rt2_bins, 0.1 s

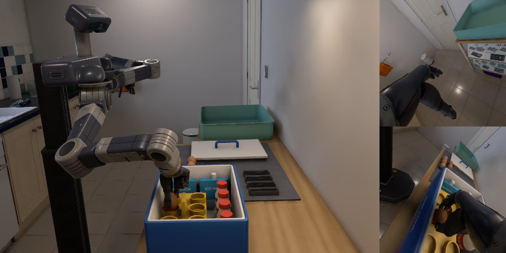R 307 -532 137, 0 0 -100, 33 95 0, 35, tips 15 21 124, 24 72 125, 7 70 125, -10 42 56, -22 42 51. L 162 627 273, 0 0 -100, -71 -71 0, 96, tips 15 12 123, 21 -106 124, 4 -106 125, -13 -107 122, -28 -104 102. Base. Camera 236 -1447 612, 14 95 -27, 99 -16 -4

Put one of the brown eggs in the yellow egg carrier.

0 128 129 128 128 128 128 201 128 128 128 128 128 128 128 128 128 128 128 128 128 128 128 128 128 128 128 128 128 0 128 128 128 128 128 128 128 128 128 128 128 128 128 128 128 128 128 128
